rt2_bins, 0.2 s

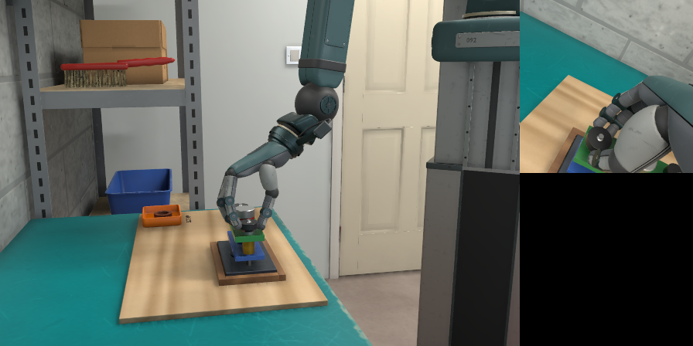R 538 -301 100, 30 12 -95, 56 -82 7, 23, tips 10 27 124, 24 65 126, 5 64 125. Base. Camera 1235 104 350, -86 -47 -21, -48 88 -1

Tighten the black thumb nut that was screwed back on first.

0 128 128 128 117 143 148 176 128 124 128 128 132 128 129 132 128 128 128 128
